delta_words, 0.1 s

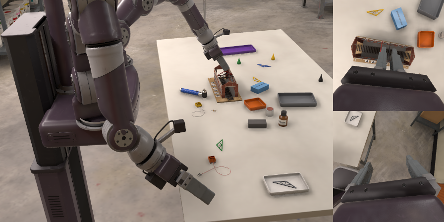R 27 600 706, 67 74 5, 42 -32 -85, 94. L 219 741 1700, 50 86 4, 8 0 -100, 15. Base. Camera 1660, -3 49 87, 100 6 0

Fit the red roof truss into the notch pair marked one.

R right 0 L left 1 away 15 tipright 6 B500500500
